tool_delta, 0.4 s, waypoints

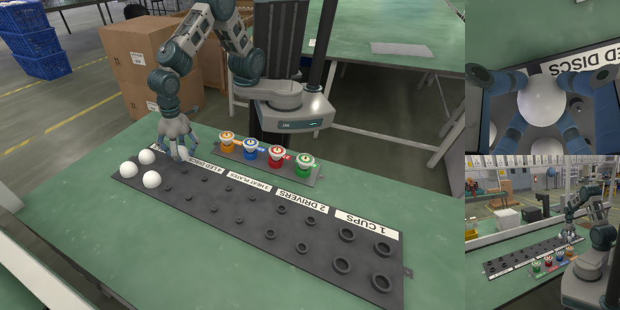R -207 530 631, 0 100 0, 2 0 -100, 52, tips 0 -37 157, 35 0 157, 0 35 157, -36 0 157. Base. Camera 575, -2 66 75, 100 3 0

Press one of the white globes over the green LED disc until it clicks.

R648529450500499489485t500514495i478500491m500476490r522500491 B500500500
